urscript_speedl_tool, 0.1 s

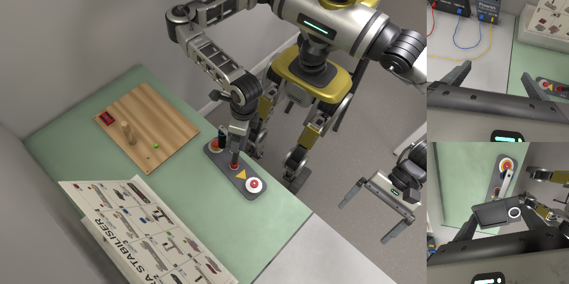R 81 780 458, 0 100 0, 30 0 95, 89. L 376 758 201, -49 72 -49, -70 1 72, 110. Base. Camera 1004, 1 87 49, 100 -1 0

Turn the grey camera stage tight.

speedl(in_tool([0.000, 0.000, 0.000, 0.00, 0.00, 0.00]), a=5) # right
rq_move(0) # right
speedl(in_tool([0.000, 0.000, 0.000, 0.00, 0.00, 0.00]), a=5) # left
rq_move(0) # left
set_base([0.000, 0.000, 0.00])
